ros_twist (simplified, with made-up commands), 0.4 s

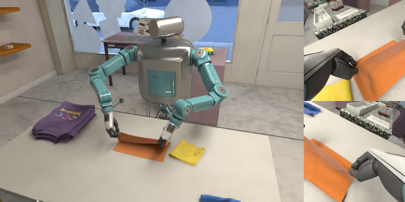R 599 -112 876, -25 33 -91, 97 9 -24, 0, tips 13 46 122, 21 52 125, 4 53 125. L 596 141 877, -25 -36 -90, -97 9 23, 0, tips 15 -51 120, 24 -56 125, 3 -54 124. Base. Camera 1458 420 1618, -82 -31 -48, -33 94 -4

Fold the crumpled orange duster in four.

right_twist: {linear: {x: 0.061, y: 0.003, z: -0.074}, angular: {x: -0.01, y: 0.12, z: 0.03}}
right_gripper: {position: 0.000}
right_thumb: {thumb_x: 0.000, thumb_y: 0.000, thumb_z: 0.000}
right_index: {index_x: 0.000, index_y: 0.000, index_z: 0.000}
right_middle: {middle_x: 0.000, middle_y: 0.000, middle_z: 0.000}
left_twist: {linear: {x: 0.059, y: 0.002, z: -0.075}, angular: {x: 0.00, y: 0.11, z: -0.05}}
left_gripper: {position: 0.000}
left_thumb: {thumb_x: 0.000, thumb_y: 0.000, thumb_z: 0.000}
left_index: {index_x: 0.000, index_y: 0.000, index_z: 0.000}
left_middle: {middle_x: 0.000, middle_y: 0.000, middle_z: 0.000}
cmd_vel: {linear: {x: 0.000, y: 0.000}, angular: {z: 0.000}}
